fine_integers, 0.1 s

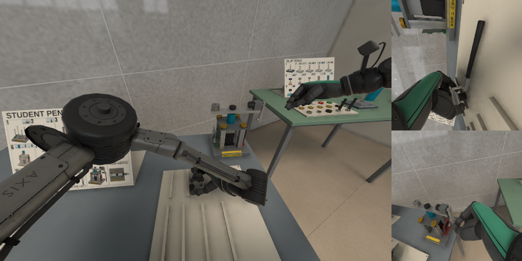R 673 -275 1006, -13 69 -71, 98 19 1, 0, tips 8 47 122, 17 48 124, 6 45 63, -10 43 56, -22 42 50. L 465 55 792, -14 75 -64, -98 -17 1, 19, tips 15 -23 124, 15 -70 126, 7 -44 74, -10 -40 66, -22 -39 59. Base. Head 6 21. Camera 202 10 1210, 82 10 -57, 10 -99 -3
67319,-27536,100551,-15625,-19091,-6585,0,762,4711,12210,1728,4767,12387,634,4528,6274,-989,4291,5607,-2209,4201,5049,46545,5543,79212,-18694,15735,8791,1860,1520,-2347,12446,1533,-7036,12569,654,-4378,7381,-976,-3989,6583,-2167,-3942,5911,0,0,0,1073,3618

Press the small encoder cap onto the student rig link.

67303,-27538,100584,-15626,-19096,-6588,47,1607,5581,11962,1822,4061,12090,632,4523,6253,-998,4303,5601,-2178,4205,5035,46537,5734,78697,-18701,15738,8787,1808,1511,-2365,12444,1522,-7008,12567,651,-4390,7397,-977,-3993,6598,-2151,-3923,5845,-4,-5,0,1073,3618
